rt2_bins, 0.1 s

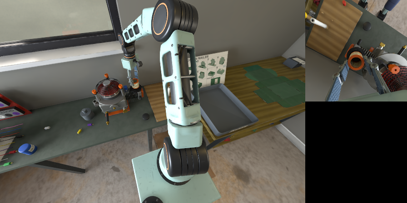R 590 40 1013, -1 -1 -100, -69 72 0, 54. Base. Camera -9 111 1537, 57 -20 -79, -33 -94 0

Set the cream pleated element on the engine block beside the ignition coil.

0 128 128 126 128 128 128 164 128 128 128
